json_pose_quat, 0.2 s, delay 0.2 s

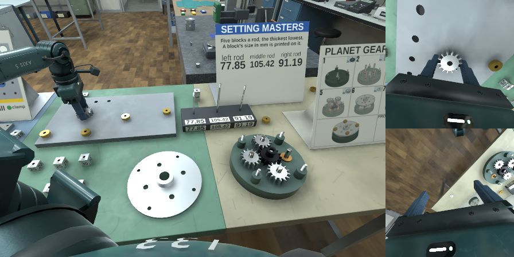R 382 -291 334, 0 0 -100, 0 100 0, 110. L 354 646 36, 0 -1 -100, -66 -75 1, 54. Base. Head 30 43. Camera 101 42 445, 63 37 -69, 51 -86 0
{"right": {"position": [0.382, -0.291, 0.334], "rotation": [0.000, 0.000, 1.000, 0.000], "gripper": 0.110}, "left": {"position": [0.354, 0.646, 0.036], "rotation": [0.007, 0.935, -0.354, 0.000], "gripper": 0.054}, "base": [0.000, 0.000, 0.000], "head": [0.532, 0.756]}

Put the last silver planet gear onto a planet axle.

{"left": {"position": [0.354, 0.642, 0.068], "rotation": [0.007, 0.935, -0.354, 0.001], "gripper": 0.044}, "head": [0.531, 0.755]}
